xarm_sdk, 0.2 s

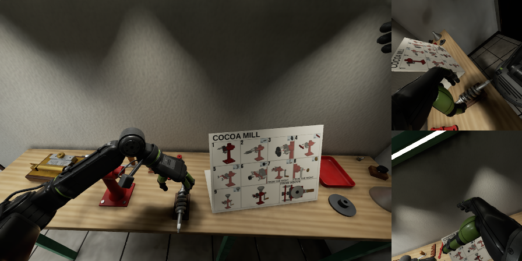R 356 -251 570, 38 78 -50, 91 -41 5, 96, tips 15 -12 123, 21 106 124, 4 106 125, -13 107 122, -28 104 102. L 377 90 126, -1 1 -100, 0 100 1, 54, tips 15 -12 124, 24 -81 125, 6 -81 125, -10 -40 66, -21 -39 60. Base. Head 4 40. Camera 111 1 606, 77 6 -64, 7 -100 0
right.set_servo_cartesian([356.4, -251.2, 569.8, 173.9, -60.1, 70.8])
right.set_gripper_position(850)
right.move_thumb(14.9, -12.1, 123.1)
right.move_index(21.1, 105.6, 124.2)
right.move_middle(3.9, 106.3, 125.3)
right.move_ring(-12.5, 106.7, 121.6)
right.move_little(-28.2, 104.4, 102.2)
left.set_servo_cartesian([376.9, 89.6, 125.9, 179.6, -0.4, -180.0])
left.set_gripper_position(480)
left.move_thumb(15.0, -11.9, 124.0)
left.move_index(23.8, -81.1, 125.3)
left.move_middle(6.3, -81.3, 125.1)
left.move_ring(-9.9, -40.4, 66.4)
left.move_little(-21.3, -39.2, 59.9)
base.move(0.0, 0.0, 0.0)
head.move(4.2, 39.5)

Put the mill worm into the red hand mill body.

right.set_servo_cartesian([353.6, -248.4, 571.1, 173.6, -60.1, 71.1])
right.move_thumb(14.9, -12.0, 123.1)
left.set_servo_cartesian([375.4, 91.2, 126.3, 179.6, -0.3, -180.0])
left.move_thumb(15.2, -11.7, 124.3)
left.move_index(23.8, -80.9, 125.4)
left.move_middle(6.3, -81.2, 125.2)
left.move_ring(-9.9, -39.7, 65.9)
left.move_little(-20.6, -38.7, 60.0)
base.move(26.4, -15.2, 1.8)
